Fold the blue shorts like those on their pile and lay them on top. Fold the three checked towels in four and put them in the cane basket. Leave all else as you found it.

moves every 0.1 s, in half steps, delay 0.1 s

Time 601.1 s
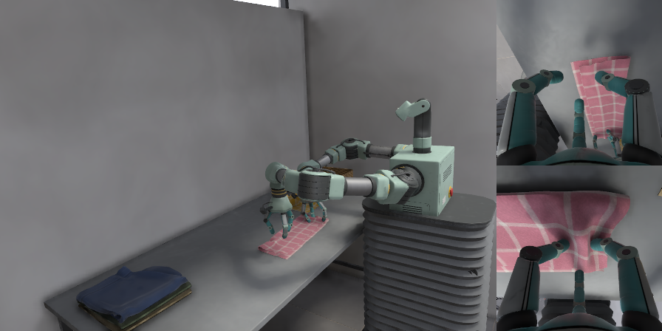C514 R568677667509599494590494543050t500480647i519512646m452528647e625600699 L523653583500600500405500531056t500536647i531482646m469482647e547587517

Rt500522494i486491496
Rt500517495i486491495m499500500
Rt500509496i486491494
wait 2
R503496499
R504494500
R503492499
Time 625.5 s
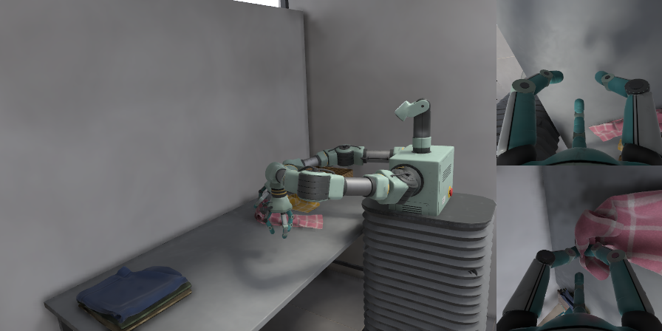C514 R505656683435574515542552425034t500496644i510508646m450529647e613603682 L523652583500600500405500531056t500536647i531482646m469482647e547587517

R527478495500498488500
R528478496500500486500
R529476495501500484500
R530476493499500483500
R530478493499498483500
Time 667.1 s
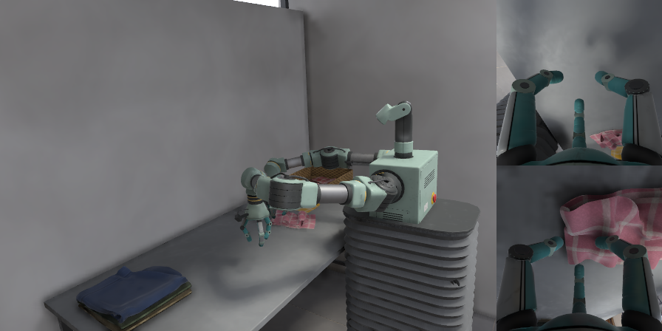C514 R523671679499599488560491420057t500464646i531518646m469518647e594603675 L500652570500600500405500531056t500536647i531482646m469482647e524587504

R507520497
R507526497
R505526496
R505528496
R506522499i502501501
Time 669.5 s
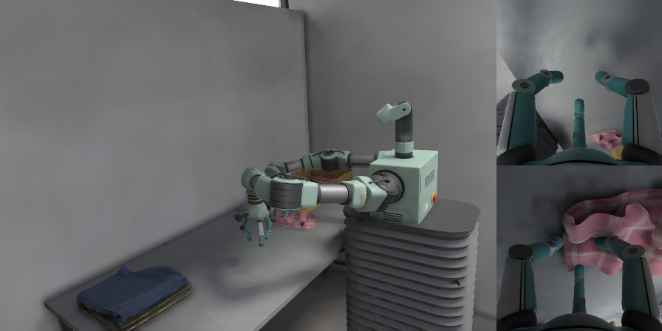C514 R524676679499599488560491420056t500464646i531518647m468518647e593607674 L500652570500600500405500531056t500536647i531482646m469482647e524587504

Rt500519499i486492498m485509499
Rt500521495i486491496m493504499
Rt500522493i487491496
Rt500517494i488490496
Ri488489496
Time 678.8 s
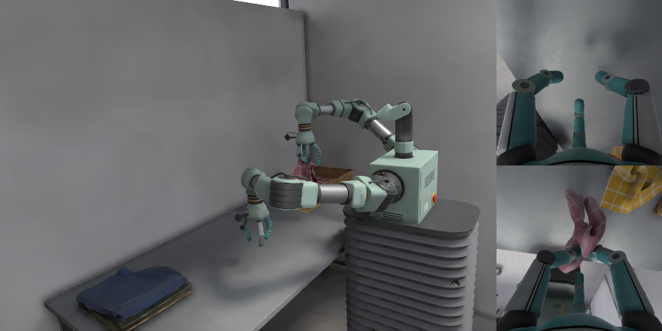C514 R563605671500600503581499558034t500496644i508510645m450529646e631551688 L500652570500600500405500531056t500536647i531482646m469482647e524587504

R514494504504450500500
R514496504502450501500
R514496504503450499500
R514496504502450501500
R514494504503450499500
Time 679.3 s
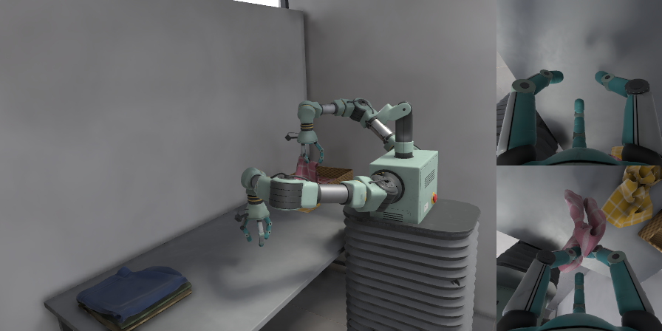C514 R565604672498600505557497582034t500496644i507511645m450529646e634551689 L500652570500600500405500531056t500536647i531482646m469482647e524587504

R514494504502450501500
R514496504503450499500
R513496506502452501500
R511496505503452499500
R511496505503452499500
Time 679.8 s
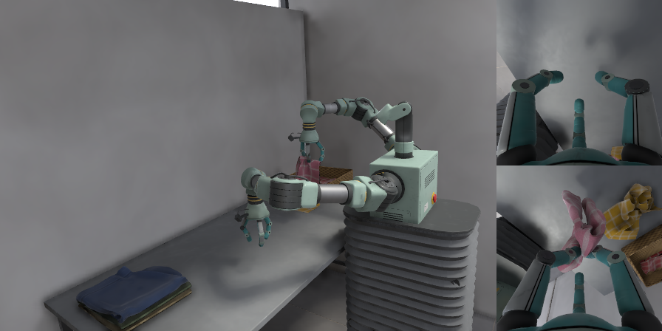C514 R567604673496600505525496597034t500496644i507511645m450529646e637550691 L500652570500600500405500531056t500536647i531482646m469482647e524587504

R511496505503452499500
R511498505502454501500
R511498505502458501500
R510498504502460501500
R510498504503464499500
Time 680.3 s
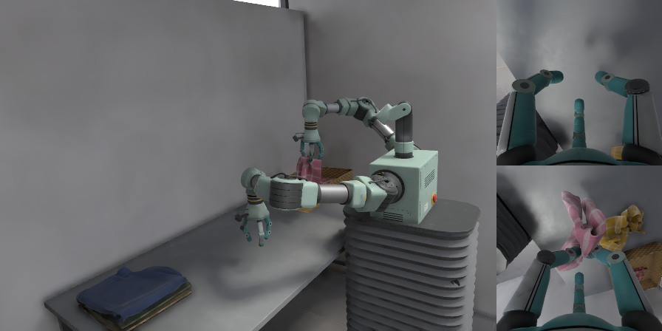C514 R568604674495600506494494600034t500496644i507511645m450529646e639550692 L500652570500600500405500531056t500536647i531482646m469482647e524587504

R508496503502468501500
R508496503502474501500
R507496504502478501500
R505498503500482500500
R505498503500486500500
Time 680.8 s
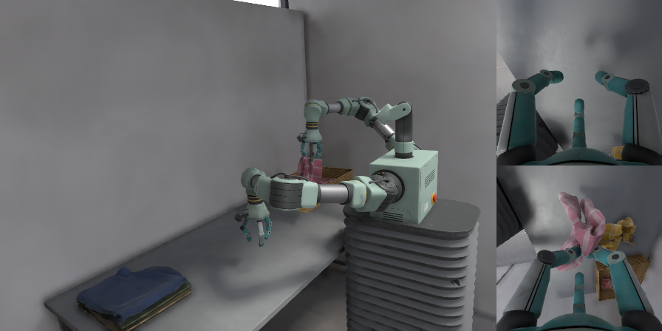C514 R569603674493600506475493597034t500496644i506511645m450529646e640550693 L500652570500600500405500531056t500536647i531482646m469482647e524587504

hold
R504498500500496500500
hold
hold
hold
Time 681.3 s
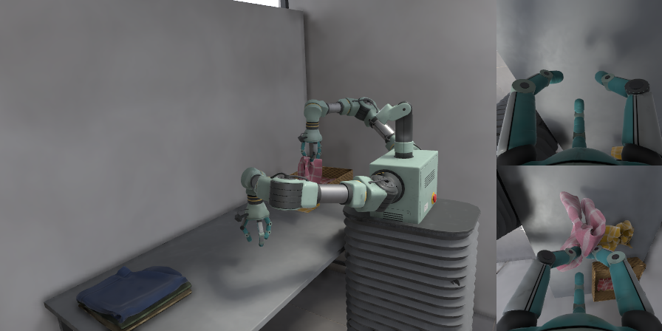C514 R569604674493600505472493596034t500496644i506511645m450529646e641551693 L500652570500600500405500531056t500536647i531482646m469482647e524587504

hold
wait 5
B500496500
B500487500
B500476501
B501465501
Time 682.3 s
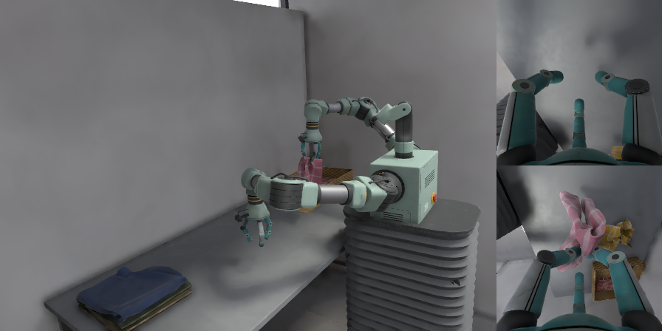C514 R570604675494600506472493596034t500496644i506511645m450529646e643551697 L501653571501600500405500531056t500536647i531482646m469482647e527587507

B501455501
B501445500
B501438501
B501432501
B501428501
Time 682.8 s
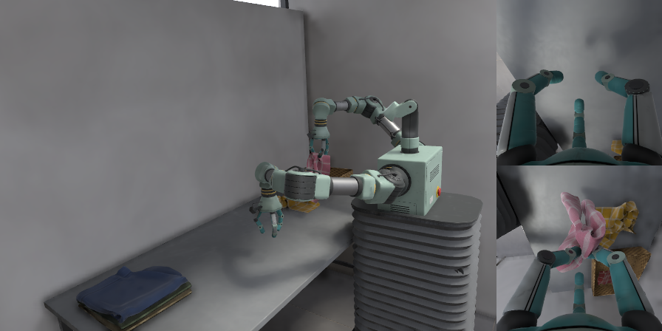C514 R586604697493600505471493596034t500496644i506511645m450529646e660551718 L517652592500600500405500531056t500536647i531482646m469482647e544586529

B501426501
B501426501
B501428501
B501431501
B501436501
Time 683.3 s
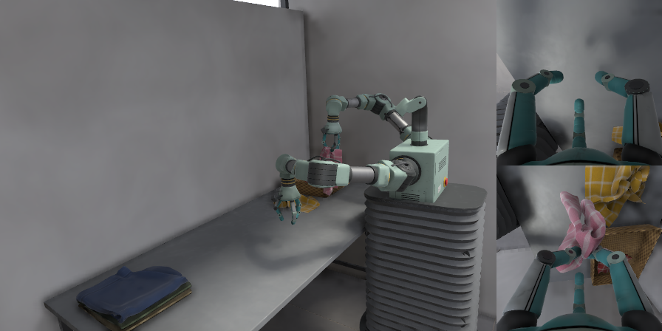C514 R608604725493600505471493595034t500496644i506511645m450529646e681551746 L539652620500600500405500531056t500536647i531482646m469482647e566587557

B501443501
B501451501
B501461501
B500472501
B500484500
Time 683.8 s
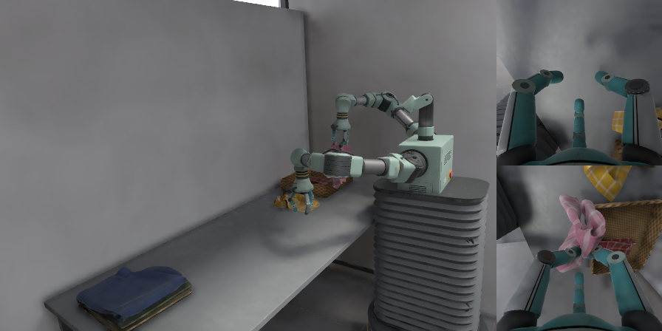C514 R623604745493600505471493595034t500496644i506511645m450529646e694551765 L555652640500600500405500530056t500536647i531482646m469482647e580587574

hold
hold
hold
hold
hold
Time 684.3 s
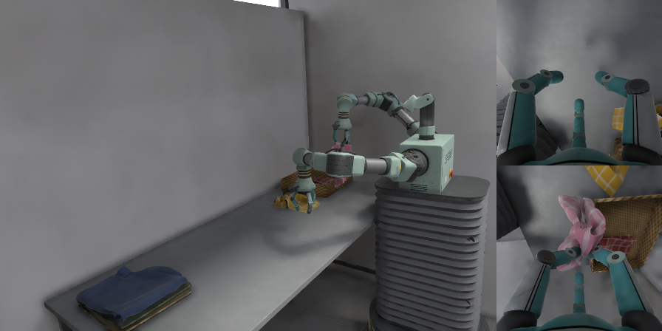C514 R624604746493600505471493595034t500496644i506511645m450529646e695551766 L555653641500600500405500530056t500536647i531482646m469482647e581587576

hold
hold
hold
hold
hold
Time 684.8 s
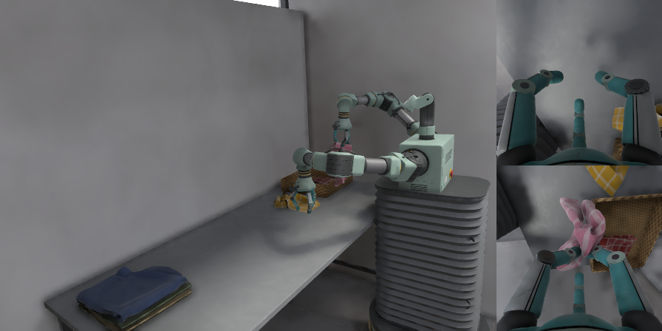C514 R624604747493600505471493595034t500496644i506511645m450529646e695551766 L556652642500600500405500531056t500536647i531482646m469482647e581587576

hold
hold
hold
hold
hold
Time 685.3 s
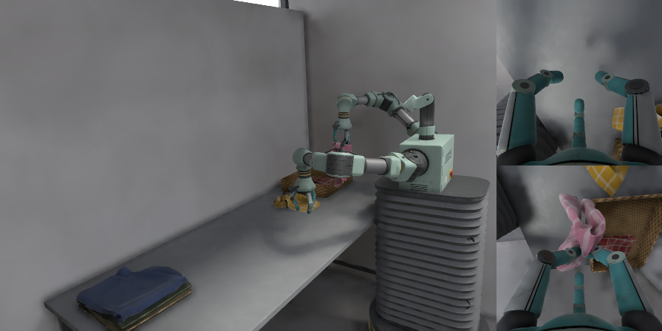C514 R624604747493600505471493595034t500496644i506511645m450529646e695551766 L556652641500600500405500530056t500536647i531482646m469482647e581587576

hold
hold
hold
hold
hold
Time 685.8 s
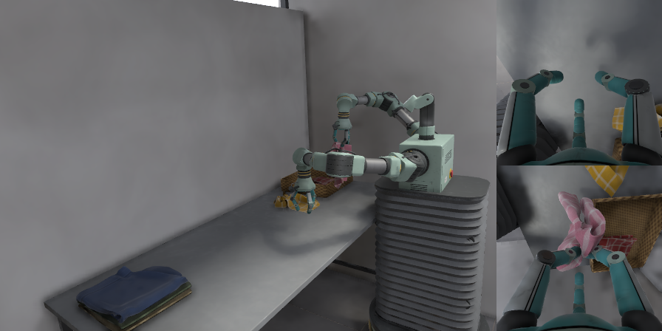C514 R624604747493600505471493595034t500496644i506511645m450529646e695551766 L556652641500600500405500530056t500536647i531482646m469482647e581587576

hold
hold
hold
hold
hold
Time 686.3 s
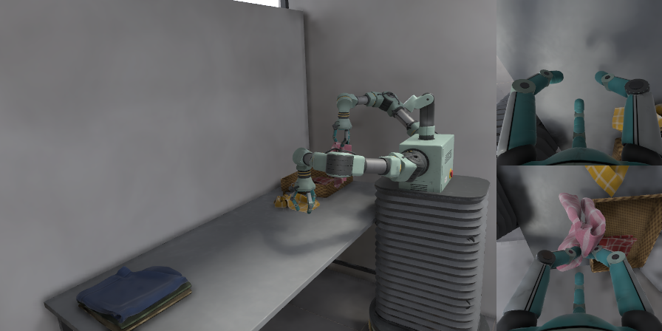C514 R624604747493600505471493595034t500496644i506511645m450529646e695551766 L556652641500600500405500530056t500536647i531482646m469482647e581587576

hold
hold
hold
hold
hold
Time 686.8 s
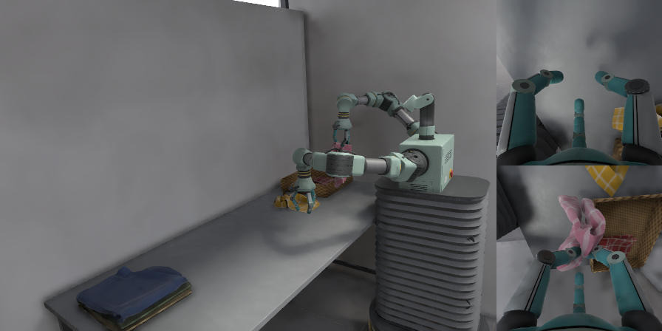C514 R624604747493600505471493595034t500496644i506511645m450529646e695551766 L556652641500600500405500530056t500536647i531482646m469482647e581587576

hold
hold
hold
hold
hold
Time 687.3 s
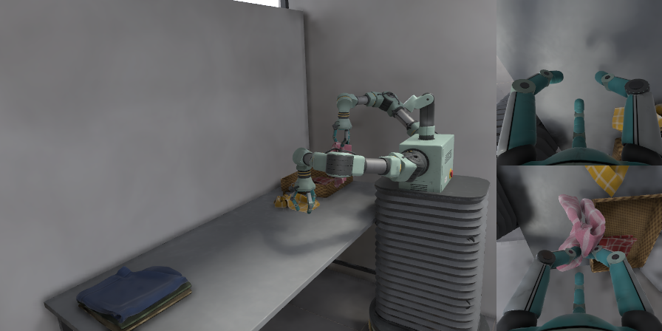C514 R624604747493600505471493595034t500496644i506511645m450529646e695551766 L556652641500600500405500530056t500536647i531482646m469482647e581587576

hold
hold
hold
hold
hold
hold
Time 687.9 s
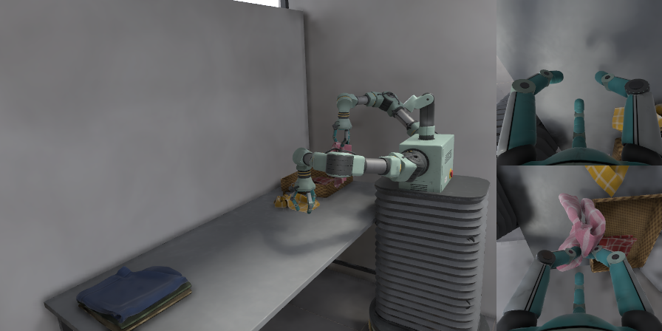C514 R624604747493600505471493595034t500496644i506511645m450529646e695551766 L556652641500600500405500530056t500536647i531482646m469482647e581587576

hold
R507502504
R511506509
R515514517501500503500
R518518523502500504500
R521524530
R522526533502502504500
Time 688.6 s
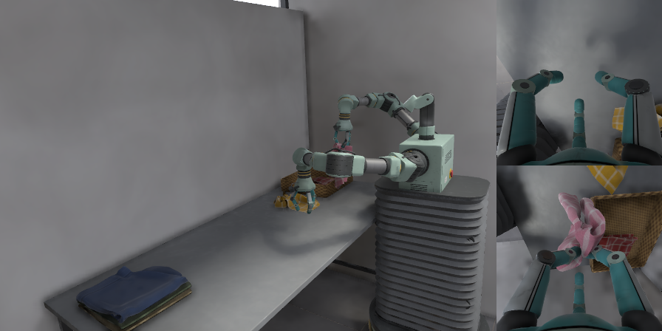C514 R626607750492599506471492595034t500496644i506511645m450529646e698553769 L556652641500600500405500530056t500536647i531482646m469482647e581587576

R520530536502502504500
R517532537504502505500
R507536538506500506500
R497538536
R483536539506498506500
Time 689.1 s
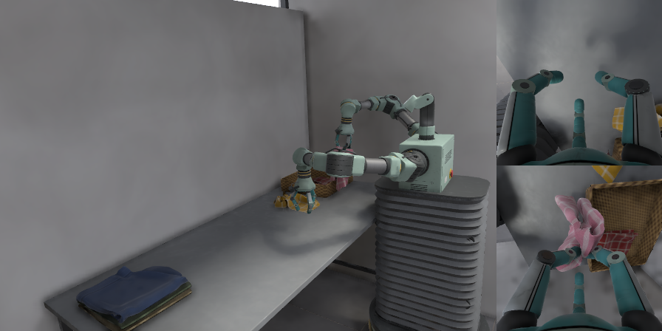C514 R628614757489599509472488595034t500496644i506511645m450529646e702557774 L556652641500600500405500530056t500536647i531482646m469482647e581587576

R470534545504498505500
R458532549506496506500
R448530553506496506500
R446530553506496506500
R444532552506496506500
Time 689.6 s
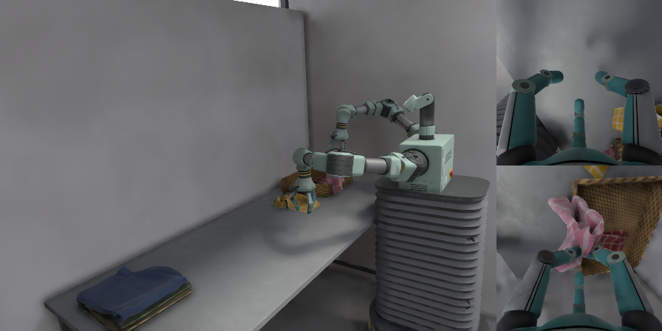C514 R619621767486598512470484594034t500496644i506511645m450529646e697562775 L556652641500600500405500530056t500536647i531482646m469482647e581587576

R446534549506498506500
R449534544506498509500
R450536542506498509500
R451536540508498510500
R453538541506498509500
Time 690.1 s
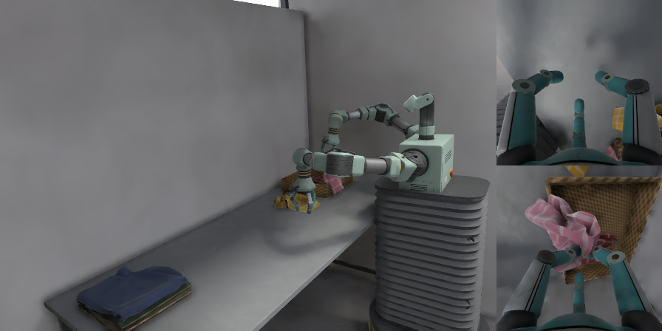C514 R608628776481597515469479593034t500496644i506511645m450529646e690568775 L556652641500600500405500530056t500536647i531482646m469482647e581587576

R453540541506498509500
R454542540506498509500
R455544538508498510500
R458546537509498508500
R459548536509498508500
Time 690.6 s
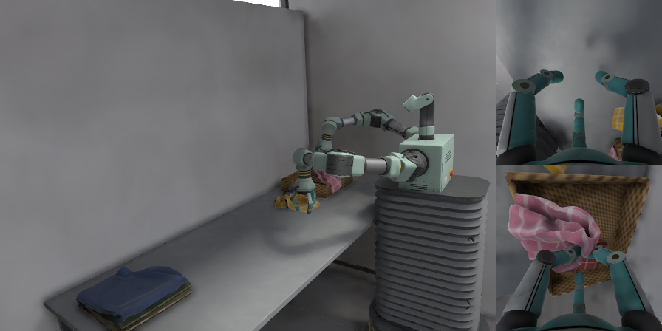C514 R598637784475595519469473591034t500496644i506511645m450529646e683576775 L556652641500600500405500530056t500536647i531482646m469482647e581587576

R460550534509498508500
R460552534508498510500
R460554534508498510500
R463554533508496510500
R463554533508496510500
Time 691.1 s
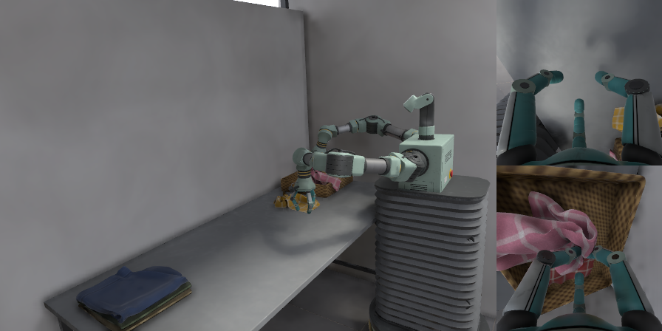C514 R589648791470592524470467589034t500496644i506511645m450529646e677585774 L556652641500600500405500530056t500536647i531482646m469482647e581587575

R463554533508498510500
R460552534510498511500
R460552534510500511500
R460550534510500514500
R461548532509500513500
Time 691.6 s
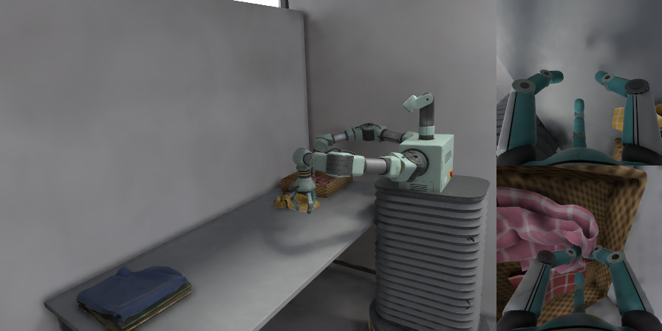C514 R580659798464589529471460587034t500496644i506511645m450529646e671595772 L556652641500600500405500530056t500536647i531482646m469482647e581587575

R464544532509500513500
R468540529510500511500
R471536527510500511500
R473532524510500511500
R477526521508500510500
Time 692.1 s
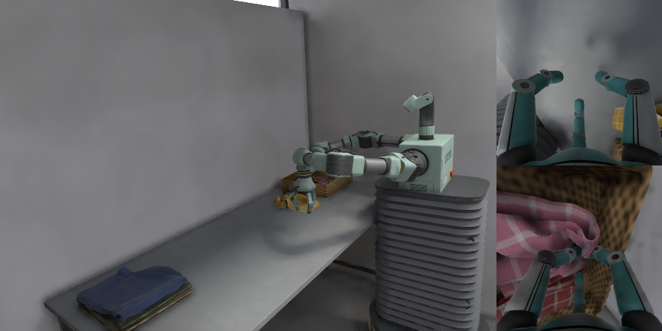C514 R573668804457584534474453584034t500496644i507511645m450529646e666605769 L556652641500600500405500530056t500536647i531482646m469482647e581587575

R480520516508500510500
R485516512506500509500
R491512511
R496508507502500504500
hold
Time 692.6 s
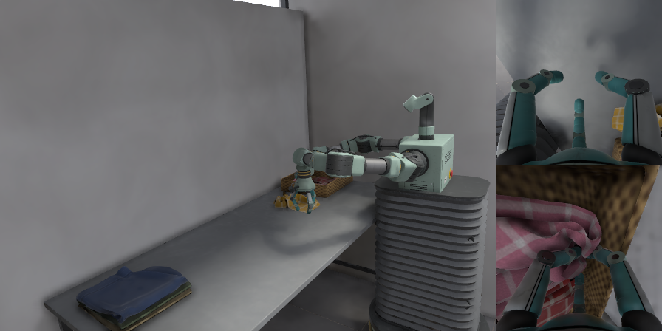C514 R569671807453580537477448582034t500496644i507511645m450529646e663610766 L556652641500600500405500530056t500536647i531482646m469482647e581587575

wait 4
R506496499
hold
hold
Rt500490502i509498501
Rt500483502i514501501
Rt500482502
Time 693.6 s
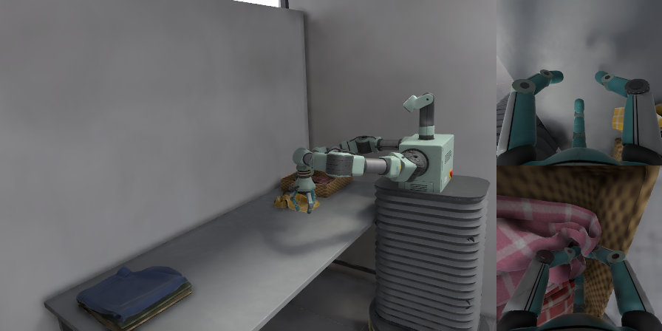C514 R569672808453580537477448582041t500487645i513509645m450529646e663610766 L556652641500600500405500530056t500536647i531482646m469482647e581587575

Rt500486501i513506501
Ri510505501
hold
Ri504502500
hold
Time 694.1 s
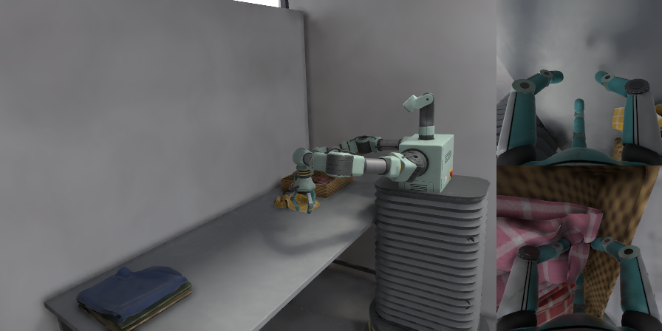C514 R569672808453580537477448582061t500474646i527516647m450529646e663610766 L556652641500600500405500530056t500536647i531482646m469482647e581587575

hold
R507486497
R509472496
R512452496498500499500
R516438493
R524424492495502497500
R533412488492504495500
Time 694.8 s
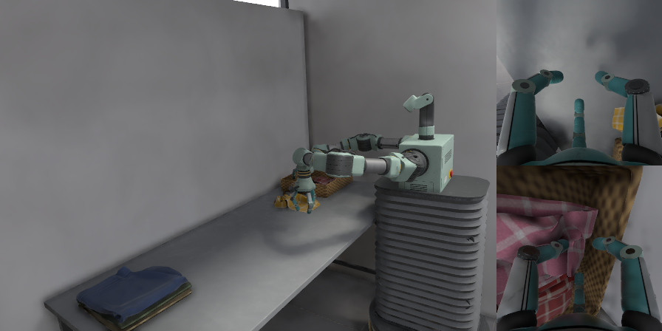C514 R570665807453580537477448582061t500473646i528516647m450529646e666603768 L556652641500600500405500530056t500536647i531482646m469482647e581587575

R536420487490506494500
R530446490492504495500
hold
hold
hold
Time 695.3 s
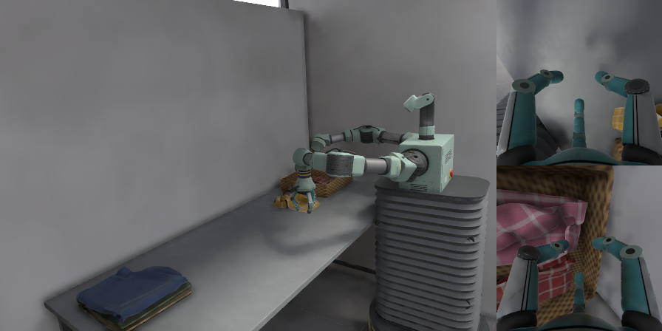C514 R575653805457584534477453585062t500473646i528516647m450529646e669596771 L556652641500600500405500530056t500536647i531482646m469482647e581587575

R512490496497500498500t500494500i504502500m508495501
R521478489494500494500t500491500m519489500
R537464483490500486500t500492500
R548454476486500482500i501501500
R557452469483500478500
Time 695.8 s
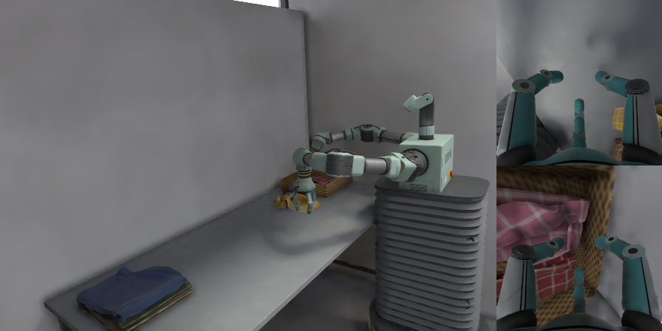C514 R578650804461586531475457587057t500465646i531518647m466519647e671592771 L556652641500600500405500530056t500536647i531482646m469482647e581587575

R559454466482500477500
R559464466482500477500
R559472466480500476500
R559478466480500476500
R560482464480500476500
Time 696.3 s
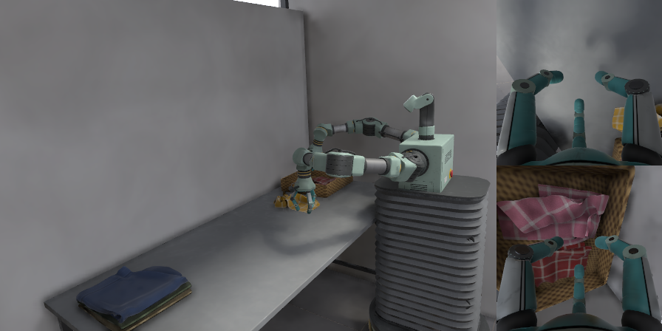C514 R589643797475595520470473591056t500464646i531518647m469518646e674584772 L556652641500600500405500530056t500536647i531482646m469482647e581587575

R561486463480500476500
R560488464482500477500
R551490468484500480500
R539494475488502485500
R526496485
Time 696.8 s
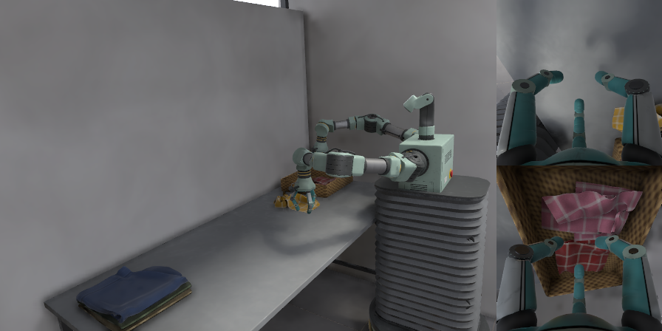C514 R600641790490599508467489594056t500464646i531518647m469518646e676580772 L556652641500600500405500530056t500536647i531482646m469482647e581587575

R514498492496500495500
hold
hold
hold
hold
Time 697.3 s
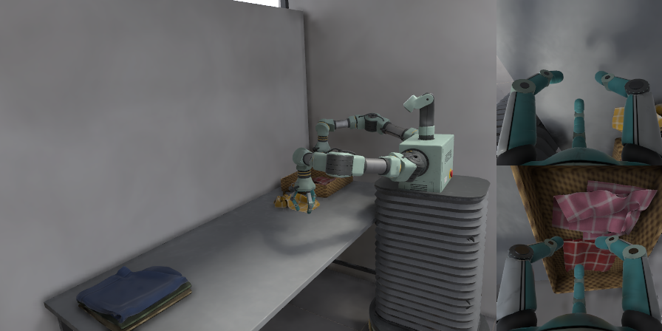C514 R603641788493600505467493594056t500464646i531518647m469518646e677579772 L556652641500600500405500530056t500536647i531482646m469482647e581587576

hold
hold
R502500501
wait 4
R505502496500506500500t500505500i496497500m504498500
R504508493498512499500
R504520486498520499500i496497500m504498500
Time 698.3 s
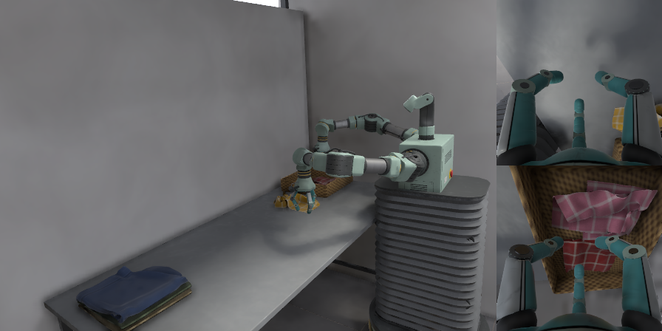C514 R602642788493600505468493594052t500467646i529517647m471517646e676580772 L556652641500600500405500530056t500536647i531482646m469482647e581587575

R504528482497528498500t500501500i499499500m501499500
R504536479495534497500t500508498i489494497m511494497
R504540479495536497500t500502500i498499500m502499500
R505546477495536497500t500507498i490495497m509495497
R505548477495536497500t500498501i503502501m497502501
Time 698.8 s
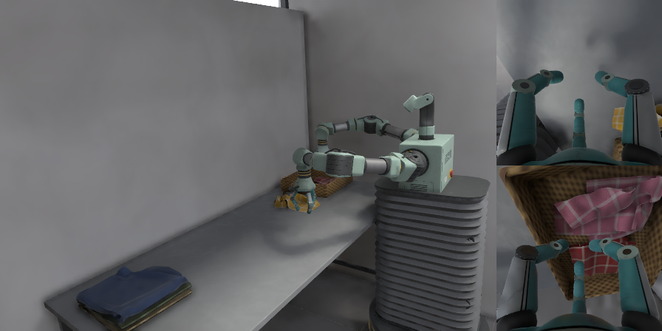C514 R603648785496600504487496599037t500473646i522513646m478513645e675584772 L556652641500600500405500530056t500536647i531482646m469482647e581587575

R507550478495536497500
R507552478497536498500
R508554479497536498500m498501501
R508556479497536498500
R508548484497530498500
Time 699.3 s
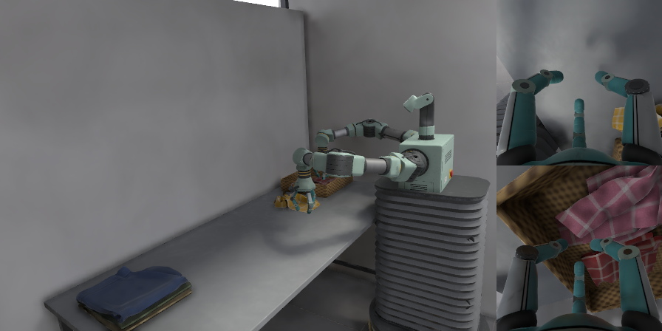C514 R603659780499600502513499599041t500472646i524514646m475515646e674590773 L556652641500600500405500530056t500536647i531482646m469482647e581587575

R507538485498522499500
R505522492
R505510496499506502500
hold
hold
